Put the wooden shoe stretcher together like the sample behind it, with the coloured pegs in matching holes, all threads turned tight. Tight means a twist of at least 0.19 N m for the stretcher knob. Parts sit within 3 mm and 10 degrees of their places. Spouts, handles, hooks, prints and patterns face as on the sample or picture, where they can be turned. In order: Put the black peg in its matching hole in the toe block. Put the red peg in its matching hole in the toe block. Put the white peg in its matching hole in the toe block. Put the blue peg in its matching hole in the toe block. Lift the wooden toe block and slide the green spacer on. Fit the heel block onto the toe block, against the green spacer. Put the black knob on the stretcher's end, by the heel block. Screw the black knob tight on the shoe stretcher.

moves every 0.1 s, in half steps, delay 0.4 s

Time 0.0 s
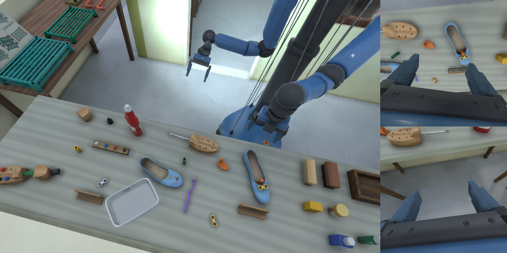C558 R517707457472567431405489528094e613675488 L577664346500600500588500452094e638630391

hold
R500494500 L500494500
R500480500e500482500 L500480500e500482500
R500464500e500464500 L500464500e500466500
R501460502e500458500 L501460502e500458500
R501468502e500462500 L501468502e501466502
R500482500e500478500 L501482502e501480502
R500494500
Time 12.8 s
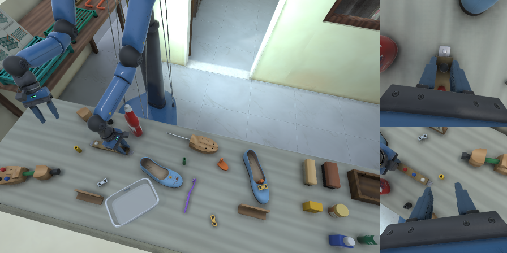C558 R358686370522587455411500455045e359650473 L428736358530595490469500405022e442648430

L502456499
L509434499502500499500
L522422498504502500500
L552436494507504500500
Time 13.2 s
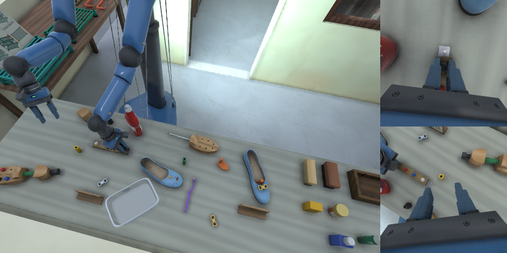C558 R358686370522587455411500455045e359650473 L428735358530595490469500405017e442648430

L582458488510508501500
L598476492510510501500
L603488500506510499500
L604496509502510499500
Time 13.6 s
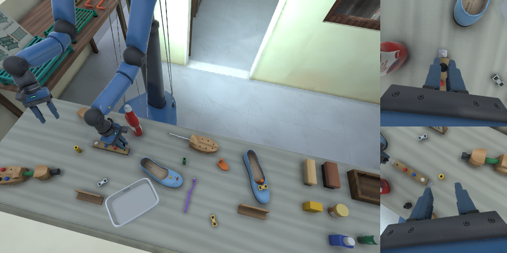C558 R358686370522587455411500455045e359650473 L431721357529595491468501405017e445652434

L601498516498512501500
L600498521496512500500
L601498523496510500500
L602500522496510500500
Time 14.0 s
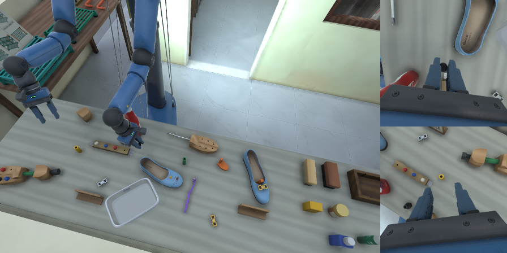C558 R358686370522587455411500455045e359650473 L453716356528596495461507408017e454655436

L601502520496510498500
L600502518496510498500
L601502516497510499500
L601502516497510499500
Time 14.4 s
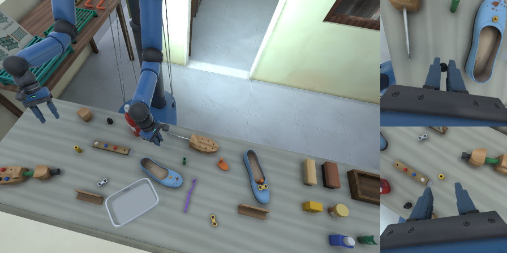C558 R358686370522587455411500455045e359650473 L476716361526596490453504412017e463660445

L600504514497510499500
L602506513499510498500
L602508513500510500500
L598508515497510499500
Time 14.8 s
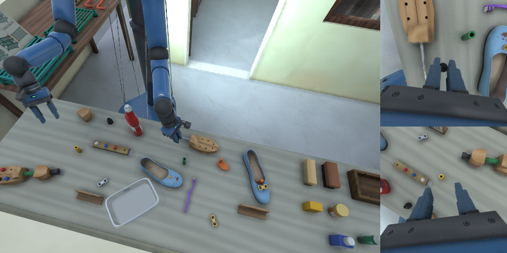C558 R358686370522587455411500455045e359650473 L498717365526596486446502416017e469662452

L592510516497510499500
L574518513499508498500
L551530511499506498500
L525538506
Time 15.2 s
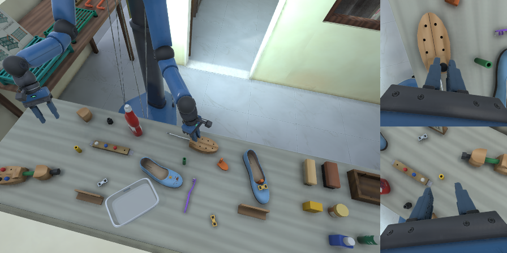C558 R358686370522587455411500455045e359650473 L521718368524595483440501420017e476662452

L508538502
L500522500
L500506500
hold
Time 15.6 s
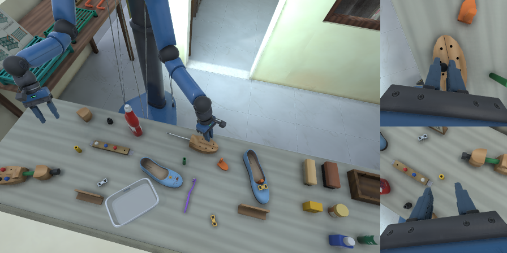C558 R358686370522587455411500455045e359650473 L535724371524595480435500424017e482661451

hold
hold
hold
L499500503
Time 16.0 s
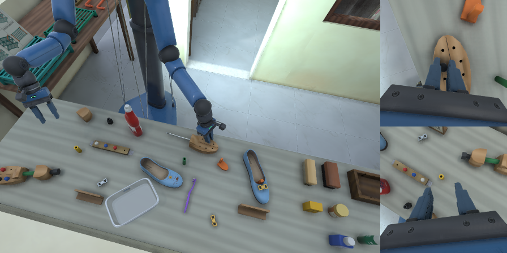C558 R358686370522587455411500455045e359650473 L536728371524595480435500424017e482660451

L500504504
L502508503
L501510502
L500510500
L500512500
L500512500
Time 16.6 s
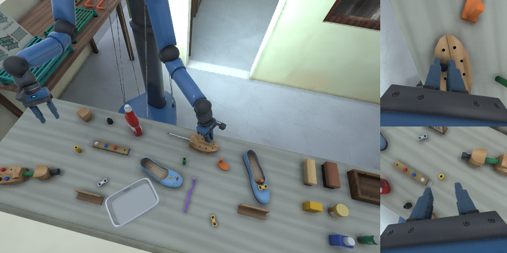C558 R358686370522587455411500455045e359650473 L536728371524595480435500424017e482661451

L500510500500500500500
hold
hold
L499518503501500502500
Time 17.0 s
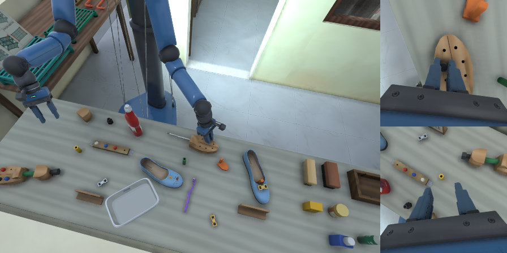C558 R358686370522587455411500455045e359650473 L536730371524595480435500424017e482660451

L499528503504500502500
L499536503
L499542503504500502500
L500550504505500504500
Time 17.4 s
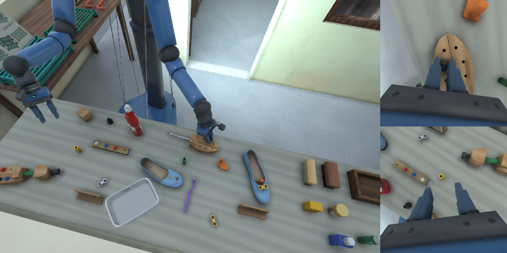C558 R358686370522587455411500455045e359650473 L536730371524595480435500424017e482660451

L499558505
L499558505
hold
hold
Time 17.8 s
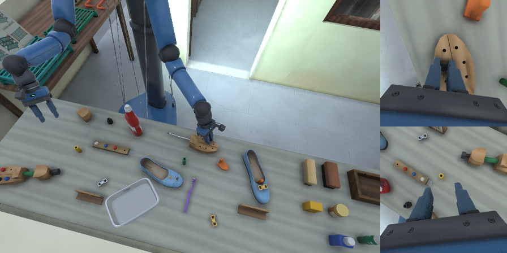C558 R358685371522586455411500455045e359650473 L536732371524595480435500424017e483659449

hold
L499530503504500502500
L499506503500500500510
L498500501500500500506
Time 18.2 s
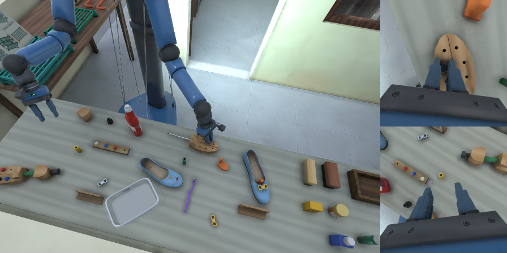C558 R357685371522586455411500455045e359650473 L536732371524595480435500424017e484659449

L500498500
hold
L499496503
L500482500
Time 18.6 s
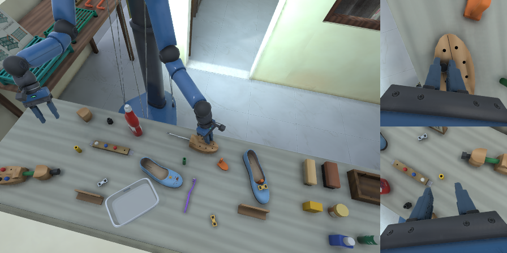C558 R359686370522587456411500455045e359650473 L536732371524595480435500424017e483660450

L500468500
L500462500
L500466500
L500480500
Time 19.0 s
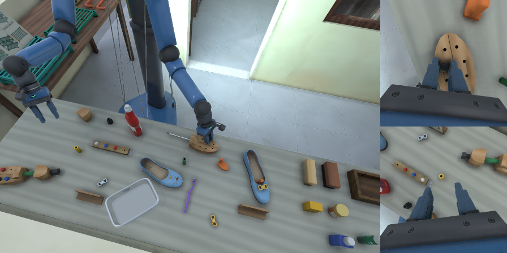C558 R358685370522587455411500455045e359650473 L536731371524595480435500424023e482660451

hold
hold
hold
L500500500
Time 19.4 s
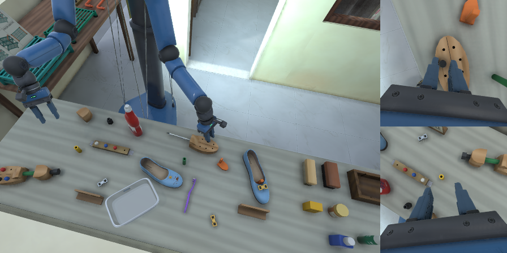C558 R358686370522587455411500455045e359650473 L536723371524595480435500424023e482661452

hold
L499500503503500505477
L498502504511500514500
L497502502518500522500
L497500502523500526500
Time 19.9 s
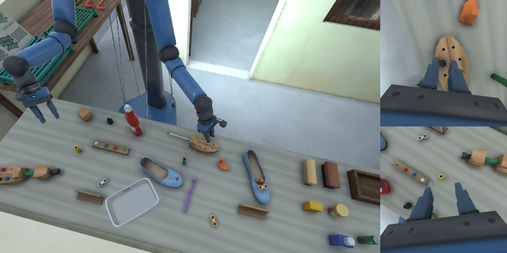C558 R358686370522587455411500455045e359650473 L536723371524595480435500424023e482661452

L497506502522500524500
L498516501516500518500
L498522504509500511500
L498522504
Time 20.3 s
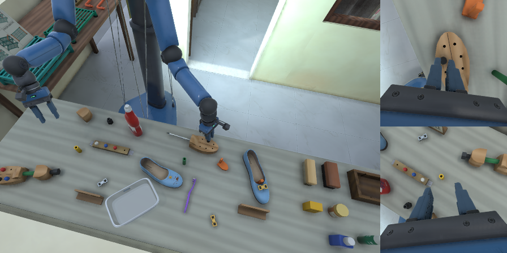C558 R358686370522587455411500455045e359650473 L535723372512599489435500424007e485658447

L498522501501500502500
L498522501
L500524500501500502500
L501532502503500501500
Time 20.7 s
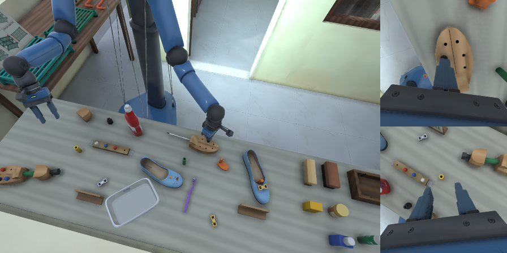C558 R359686370522587455411500455045e359650473 L535727372500600500435500424000e492652438

L501544502504500502500
L498554501
L499558503505500504500
L499560503
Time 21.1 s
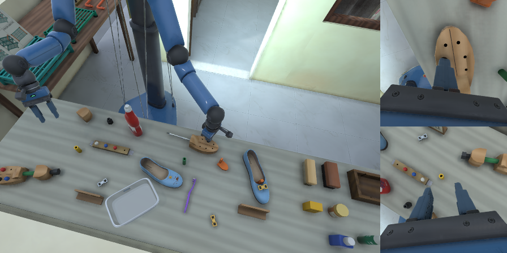C558 R358685371522587455411500455045e359650473 L535730372500600500435500424000e494651436

hold
R511506484 L509514488501500502510
L509514488501500502505
hold
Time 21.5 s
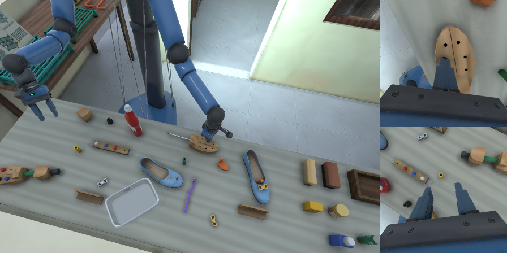C558 R357685372523586455411500455045e359650474 L535730372499600501435500424000e495648433

R502498499
hold
hold
L498512504
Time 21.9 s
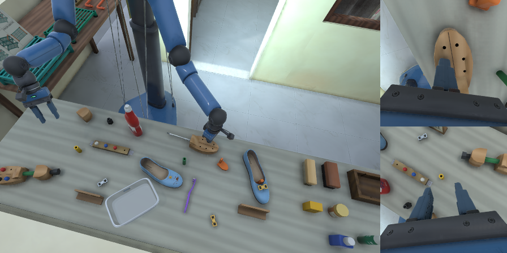C558 R358686370522587455411500455045e359650473 L536730370497600502435500424000e495649434

L498510504
L497508502
L497506502
L499504503
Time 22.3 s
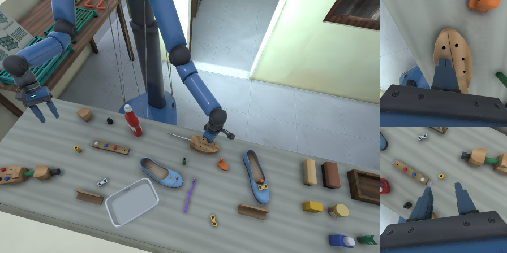C558 R358685370522587455411500455045e359650473 L536730370498600501435500424000e496648433

L499502503
L499500503
L498496501
L498486501
L498466501
L491452501500500500530
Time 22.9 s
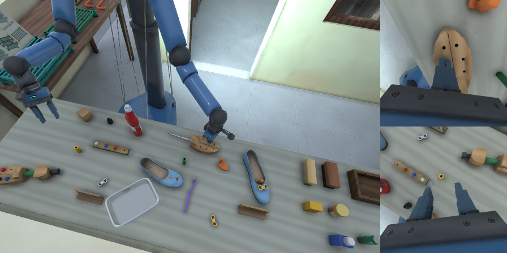C558 R358686370522587455411500455045e359650473 L536730370498600501435500424000e496648433

L466448495499502498500
L440454490498506497500
L417474487497508495500
L405492486496508493500
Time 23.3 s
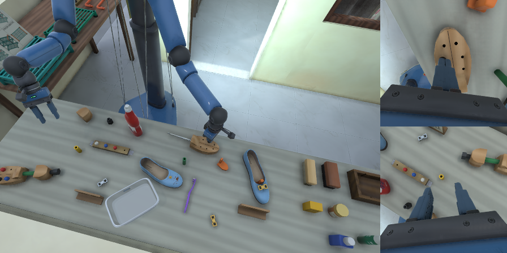C558 R358686370522587455411500455045e359650473 L536726370498600502435500424000e495649435

L398498487496508493500
L399498489495510496500
L399498489493510497500
L399498489492510495500
